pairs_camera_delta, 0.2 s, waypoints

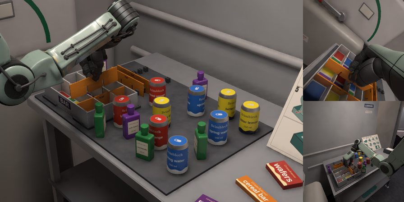R -177 -79 1332, -2 82 57, -66 -44 61, 0, tips 19 48 148, 31 65 149, 8 65 149, -13 52 67. Camera 1556, -1 -87 -49

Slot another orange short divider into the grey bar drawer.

position x=-3 y=+6 z=+1 rotation rx=-0.2 ry=-0.1 rz=+0.1 thumb thumb_x=+2 thumb_y=+15 thumb_z=-5 index index_x=-2 index_y=-7 index_z=-3 middle middle_x=-1 middle_y=-7 middle_z=-3 ring ring_x=+0 ring_y=+0 ring_z=+0
